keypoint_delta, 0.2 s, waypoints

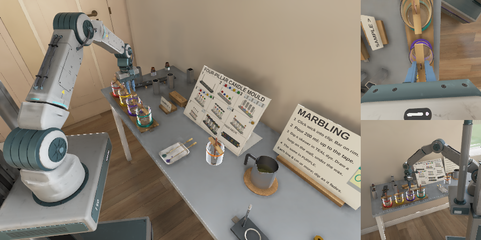R -288 620 986, 1 100 0, -82 1 -58, 17. Base. Camera 784, -2 65 76, 100 2 0

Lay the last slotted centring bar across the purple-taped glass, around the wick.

R500517499495500496504500503 B500500500
